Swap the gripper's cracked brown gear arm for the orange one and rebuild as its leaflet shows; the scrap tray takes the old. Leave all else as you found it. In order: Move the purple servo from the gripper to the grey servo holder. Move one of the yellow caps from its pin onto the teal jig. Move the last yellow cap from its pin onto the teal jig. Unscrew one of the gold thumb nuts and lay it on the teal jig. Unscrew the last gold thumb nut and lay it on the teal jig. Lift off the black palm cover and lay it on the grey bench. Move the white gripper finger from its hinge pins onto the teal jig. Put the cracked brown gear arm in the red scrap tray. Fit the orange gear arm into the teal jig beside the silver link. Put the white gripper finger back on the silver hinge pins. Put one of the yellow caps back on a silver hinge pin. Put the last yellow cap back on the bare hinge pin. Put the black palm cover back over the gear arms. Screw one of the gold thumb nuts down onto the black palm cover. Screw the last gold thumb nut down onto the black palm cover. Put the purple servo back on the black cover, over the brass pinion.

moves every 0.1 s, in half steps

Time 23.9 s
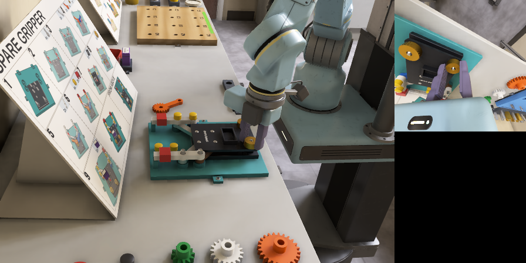C534 R534613408500600500578500438024e570520468

R503500510500394500500
R501500510500394500500
R499500510500394500500
R497500510500394500500
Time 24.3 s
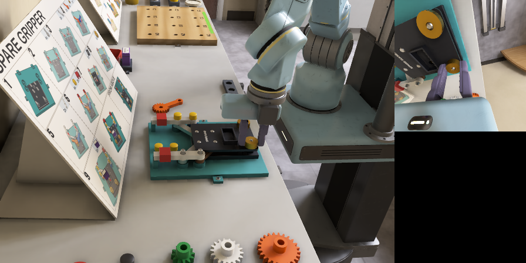C534 R535613410500600500599500512024e565520473

R495500511500392500500
R493500509500392500500
R491500507500394500500
R491500505500392500500
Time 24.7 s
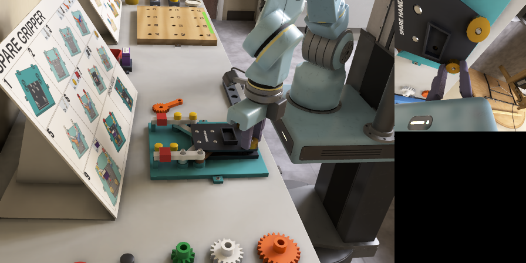C534 R533613412499600500559500580024e559520477

R490498503500394500500
R490498501500396500500
R490498499500412500500
R494498499500432500500e485506506
